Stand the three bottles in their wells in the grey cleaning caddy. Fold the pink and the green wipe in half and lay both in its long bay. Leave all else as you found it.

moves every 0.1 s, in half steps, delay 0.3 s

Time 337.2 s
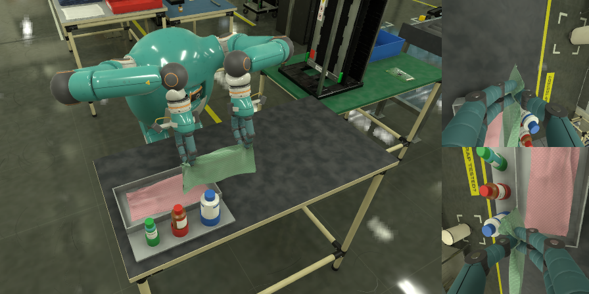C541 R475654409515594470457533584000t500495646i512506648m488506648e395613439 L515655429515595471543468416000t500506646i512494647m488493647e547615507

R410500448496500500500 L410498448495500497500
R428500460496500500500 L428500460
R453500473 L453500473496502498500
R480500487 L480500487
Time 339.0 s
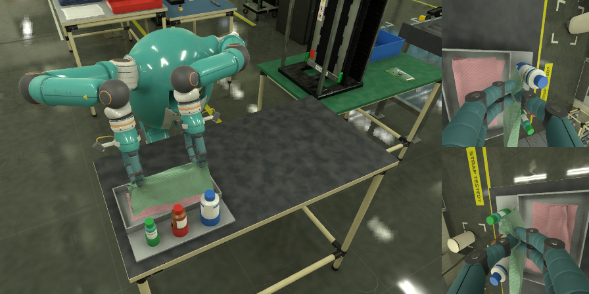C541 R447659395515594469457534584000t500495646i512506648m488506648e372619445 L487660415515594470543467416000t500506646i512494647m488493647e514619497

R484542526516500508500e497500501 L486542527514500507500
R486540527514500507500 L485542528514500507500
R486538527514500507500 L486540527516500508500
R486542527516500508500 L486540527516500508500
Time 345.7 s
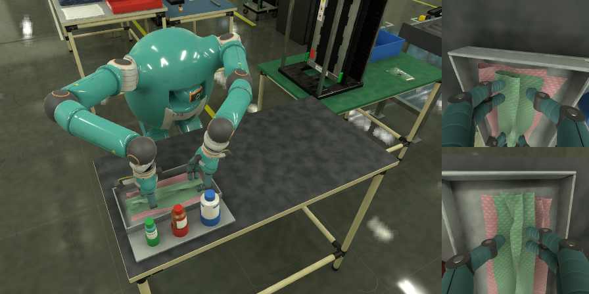C541 R448688406491598518456480587030t500476645i512523647m488523646e391627436 L483689425468594506544521412030t500524646i512477647m488477647e518640494

R500502500
R500502500
hold
hold
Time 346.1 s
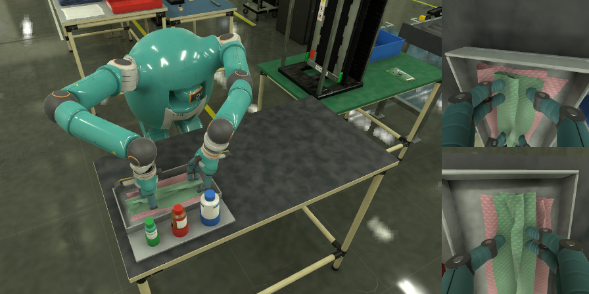C541 R448689406491598518456480587030t500476645i512523647m488523646e391627436 L483690425468594506544521412030t500524646i512477647m488477647e518640494

R496498507t500504500i500496500m500496500 L494500506t500495500i500505500m500504500
R493496512t500504499i500497499m500498499 L492498511t500495499i500503499m500503499
R493494514t500509497i500493498m500493498 L492494516t500490497i500508498m500507498
R493492514t500514495i500489497m500489497 L493492517t500485494i500512496m500512496
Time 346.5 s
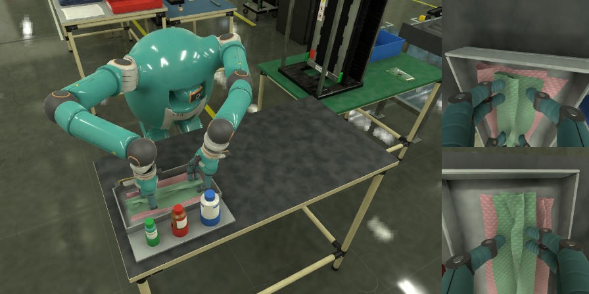C541 R448689407491598518456480587028t500477645i512522647m488522646e390627436 L483690425468594506544521412029t500524646i512478647m488478647e519640494

R493490514t500513495i500489497 L493490514t500488495i500510497m500510497
R493488514t500496502i500502501m500503501 L493488512t500503502i500498501m500497501
R493488510t500498502i500501501m500501501 L495488509t500503503i500498502m500497502
Rt500500502i500499501m500499501 L497494505t500502502i500499501m500498501
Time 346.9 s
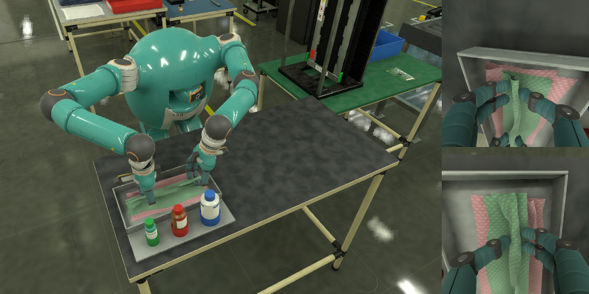C541 R446688410491598518456480587005t500490641i512512644m488513644e387626437 L481689428468595506544521412004t500509641i512489644m488488644e525640495

Rt500495503i500504502m500503502 Lt500506502i500496502m500497502
Rt500494502 Li500496501
R500500500i500505501
hold
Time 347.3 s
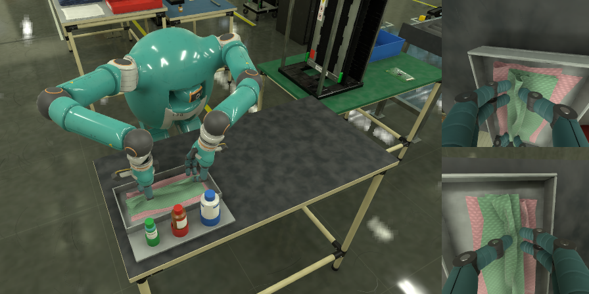C541 R445686411491598518456480587009t500487644i512513645m488514645e386625437 L480687430468595506544521412011t500513644i512486646m488485645e526640495

hold
R502490496495500497500 L500490496498500492500
R504480493489500494500 L503480490497502485500
R504478484484500492500 L503478481496502478500
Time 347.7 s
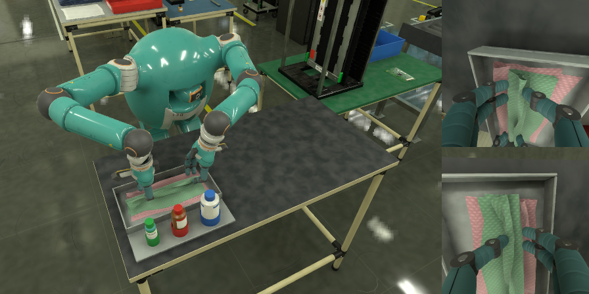C541 R445686411491598518456480587019t500481645i512518647m488518647e386625437 L480687430468594506544521412019t500519645i512482646m488482647e526640495

R504486475482500491500 L505484473494502472500
R505492473485500490500 L506492472495502475500
R503498477488500493500 L505496478496502482500
R502500488 L504500488497502489500
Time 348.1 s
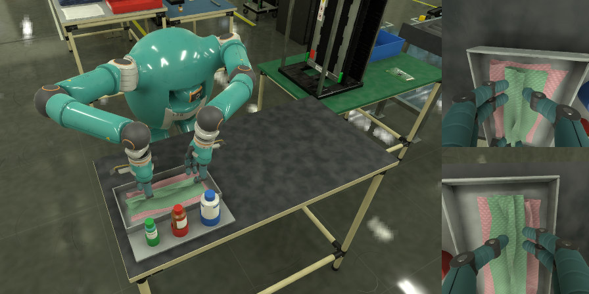C541 R446682408496600508455491589020t500481645i512518647m488518647e383624439 L481683426483598504545511411019t500519645i512482646m488482647e516634494

hold
L503500499
hold
R500502500t500503500i500496500m500497500
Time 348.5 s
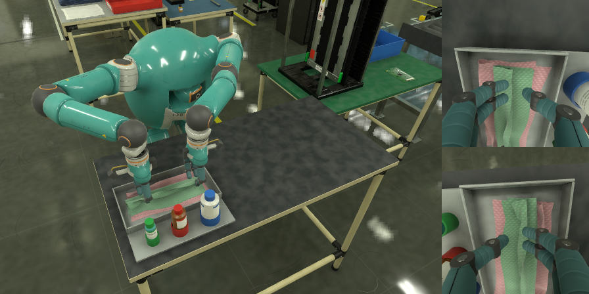C541 R447682404499600502455497589020t500481645i512518647m488518647e382624439 L482683423491600502544505411019t500519645i512482646m488482647e505633494

R504508505t500503499i500497499m500497499 L502508501
R511514510t500503500i500497500m500497500 L506516501500498500500
R511520510501502498500t500504499i500497499m500496499 L508524502
R508524506t500508497i500494498m500493498 L504526502
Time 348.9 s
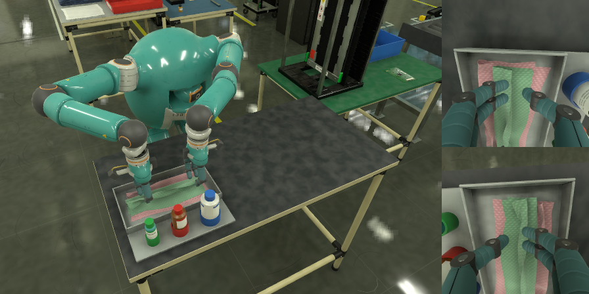C541 R447683405499600502455497589016t500483645i512516646m488516647e383624439 L483684423491600501544505411019t500519645i512482646m488482647e506633494

R504524502t500501500i500499500m500499500 L502524501
R500520500t500498501i500501501m500502501 L500520500
R500514500t500496502 L500516500
R500510500 L497512501
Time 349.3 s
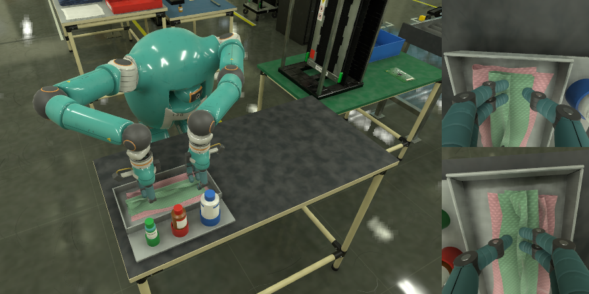C541 R449687406499600503456497590005t500489643i512512645m488511645e383626438 L484689423492600501545505411019t500519645i512482646m488482647e511636494

R500508500 Lm500499500
L500502500
R500504500
hold
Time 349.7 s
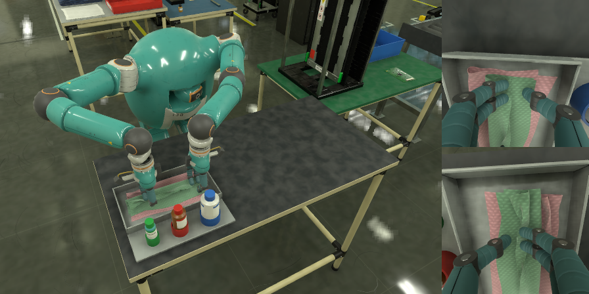C541 R449690406499600503456497590012t500485645i512514646m488514647e383627438 L484691423491600501545505411019t500519645i512483646m488482647e511637494

Li500499501
hold
hold
R497502501t500491500i500509500m500508500 Lt500509500i500490500m500492500
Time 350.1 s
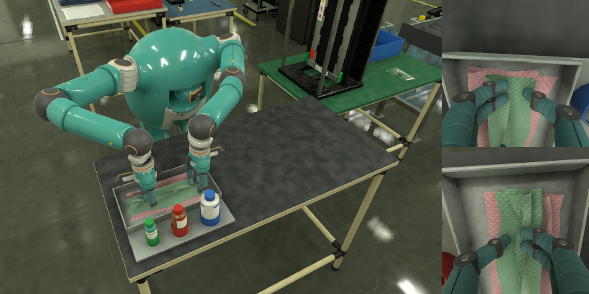C541 R449690406499600503456497590012t500485645i512514646m488514647e383627438 L484691423491600501545505411020t500519645i512482647m488482647e512637494

R496504503501498503500t500483500i500517500m500517500 L498504504502502501500t500517500i500479500m500483500
R495506504t500476500i500523500m500522500 L497504505t500524500i500467498m500476500
R497506505t500481500i500522500m500523499 L495502504t500519500i500468497m500481500
R496504507i500518500m500520499 L497502505i500474497m500488500
R496502507i500514500m500515499 L497502505i500491499
R496502507m500510499 L497502505498500499500i500506502
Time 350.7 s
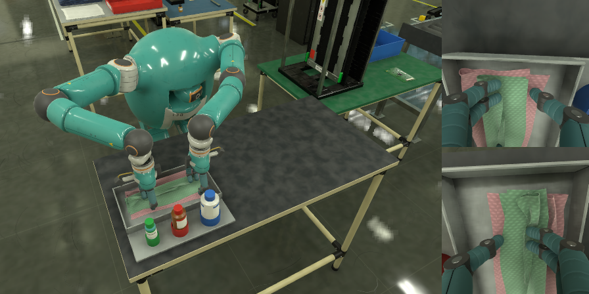C541 R448691407498600503455497589047t500466646i512531646m488530647e383627438 L483691424491600502544506411058t500538646i512460646m488464647e512637494

R496502507m500506500 L497502505i500511502
R497502505m500502500 L497502505i500510502
R497502505i500500499m500499501 L497502505
R497502505i500499500m500497501 L496502507500500500500
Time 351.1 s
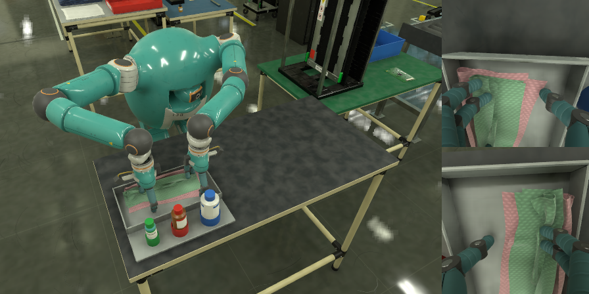C541 R448691408498600503455496589070t500459645i512545646m488547645e382627439 L482692425492600501544505410076t500545646i512448645m488456647e516637494

R496502507498500499500i500498500m500496501 L496502507t500499500i500502500
R496502507i500497501m500496501 L497504505
R497502505i500497501m500497501 L497502505500500500500i500501500
R497504505i500497501m500497501 L497502505t500498500
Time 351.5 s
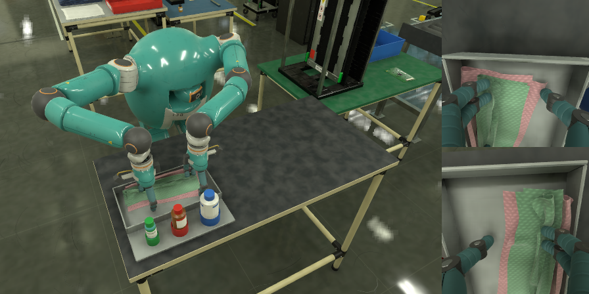C541 R447691410498600503455497589069t500459645i512545646m488545646e381627439 L482692427492600501544505411073t500546646i512455647m488456647e518637494

R497502505m500498500 L497502505
R496502507 L497502505498500499500
R496502507 L496502507
L497502505
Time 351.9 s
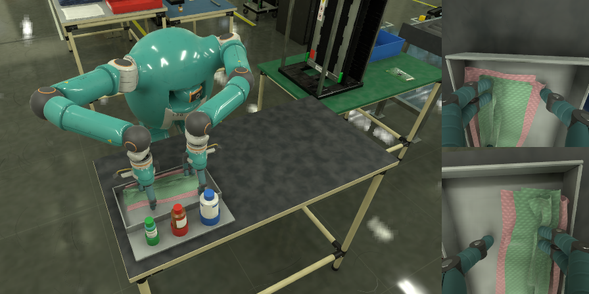C541 R446691411498600503455497589064t500459645i512540647m488540647e380626440 L481692428492600501544504411072t500545646i512457646m488456647e520637494

R499502502 Lt500501500i500498501
R499502502
Ri500502500
Li500498500
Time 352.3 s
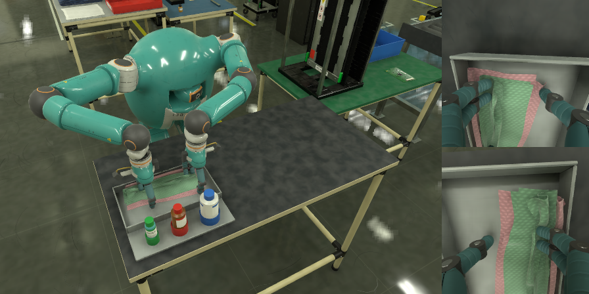C541 R446691412498600502455497589063t500459645i512539647m488539646e379626440 L481692429492600500544504410070t500544646i512457646m488456647e521637494

L498504499
Ri500503500m500502501 Li500498500
Li500498500
L500502500
Li500498500
Rm500502500
R499502502493500496500t500508500i500493500m500493500 L500500500495500497500t500493500i500507500m500507500
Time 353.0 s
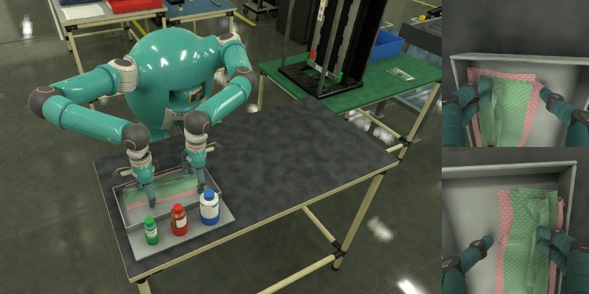C541 R446691412498600503455497589064t500459645i512540646m488539647e379626440 L481692429492600501544504410072t500545646i512456646m488456647e521637494

R498496504482500491500t500512500i500488500m500488500 L499496502486498493500t500488500i500512500m500512500
R496494503475500487500t500512500i500488500m500488500 L498494504479498489500t500488500i500512500m500512500
R499496502478500486500t500512500i500488500m500488500 L499496502478500491500t500488500i500512500m500512500
R499498502483500489500t500512500i500488500m500488500 L500498500483500493500t500498499i500501500m500502499
Rt500503500i500498500m500498500 L500500500t500493499i500505500m500506499
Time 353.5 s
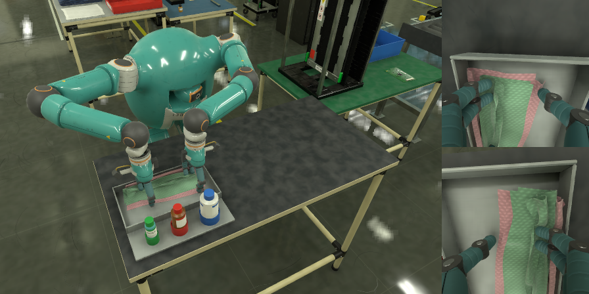C541 R446690413502600495455506589049t500467646i512533647m488533647e374625443 L480691429496600494545497411058t500538646i512462646m488464647e526636495

R499500502496500498500t500507498i500494499m500494499 L500500500496500498500t500497500i500504501m500503500
R499502502t500501500i500499500m500499500 L499502502
R497502505t500507498i500495499m500494499 L498502504i500501500m500500501
R497502505t500500501i500499501m500498501 L497504505t500493499i500504499m500505499
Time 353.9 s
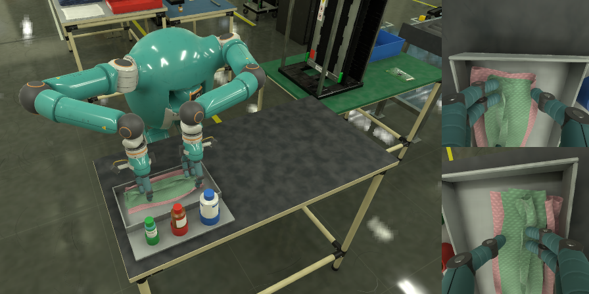C541 R445690413508598485456517588029t500477646i512523647m488523647e370625445 L480690430500599485545486412043t500530645i512469646m488471646e529635496

R497502505t500502500i500498500m500497500 L497504505t500499500i500502500m500501500
R497502505t500507498i500494499m500494498 L497504505t500501500
R497504505t500499500i500499500m500501500 L497504505
R497504505t500498501i500501501
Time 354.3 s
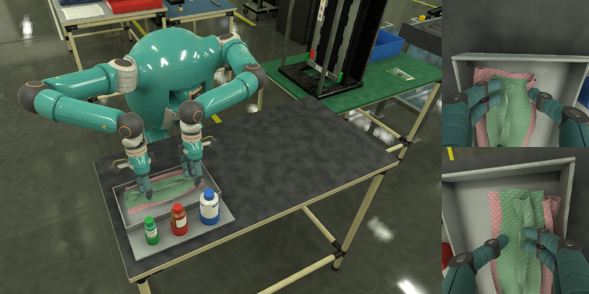C541 R445690414508598484456518588021t500481645i512519646m488519647e370625445 L480690431500599484545486412034t500525645i512474646m488474646e530635496

R498504504502500501500m500503501 L500504500502500501500t500501500
R498504504505500503500t500498501i500503501m500503501 L500504500505500503500t500501500i500497501
R499506502511500506500i500503501 L501506498511500506500i500496501
R501506498519500510500 L502508496516500508500i500496502
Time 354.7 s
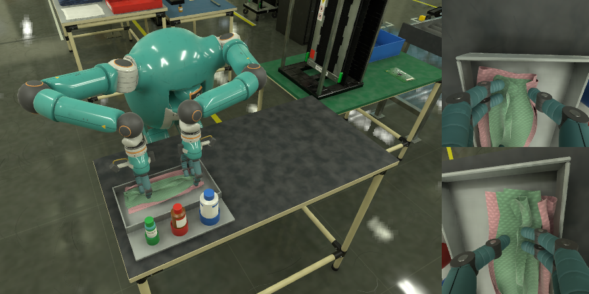C541 R445690415508598484456518588018t500482645i512516646m488517646e369625446 L479691431500599484545486412035t500528645i512476646m488474647e530635496

R503506495527500514500i500504501m500504501 L502508496521500511500t500499500i500495502
R503506495528500515500m500504502 L502508496523500512500
R502506496523500512500i500504502 L501508498519502510500i500495501
L500506500i500496501
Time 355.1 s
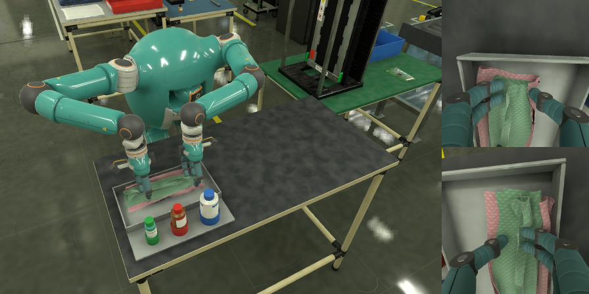C541 R444691415503600495455506589019t500481645i512517646m488517646e374626442 L480691431495600493545496411036t500528645i512476646m488474647e526637495

L500504500
Li500501500
Ri500501500m500501500 Li500502499
Lt500501501
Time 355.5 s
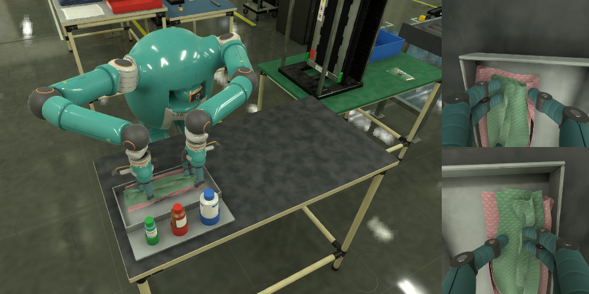C541 R445691415497600507456492589022t500481645i512520648m488520647e378627440 L480691431490599503545508411038t500527645i512471648m488474647e522637494

Rt500498501 Li500502499
Ri500500499m500500499
R502504496 L501506498
R506504489m500499500 L504504493t500501501
R509506482i500499500m500499500 L506504489
R512506477 L507506486
R513506475t500496501 L509504482
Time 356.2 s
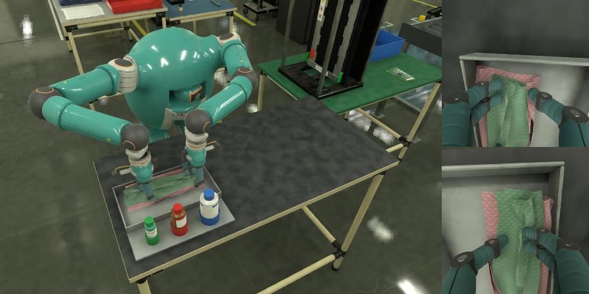C541 R445691414497600507456492589021t500481645i512520646m488520646e379627440 L480691431490599503544507411036t500527645i512473647m488474647e521637494

R513506475 L509506482t500504501
R512506477 L508506484
R510506481t500495502 L507506486
R507506486t500495502 Lt500505501
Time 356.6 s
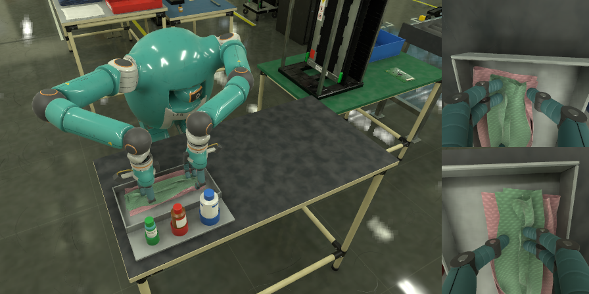C541 R447691410497600508456492589019t500482645i512519647m488519647e383628438 L482691428490599504544508411035t500525645i512473646m488474647e517637494

Rt500494502 Lt500505501
L501506498t500505501
Lt500505501
Rt500494502 Lt500505501
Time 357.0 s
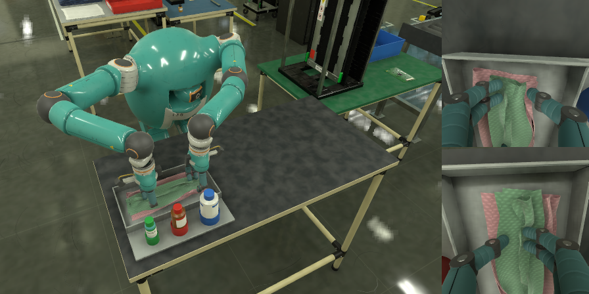C541 R449691407497600507456492589020t500482645i512519647m488519647e385629437 L483691426490599504544508411035t500526645i512473646m488474647e514637494

hold
R501506498497500501500
R501506498494498499500t500494502
Rt500494502 L501504498
Rt500494502
hold
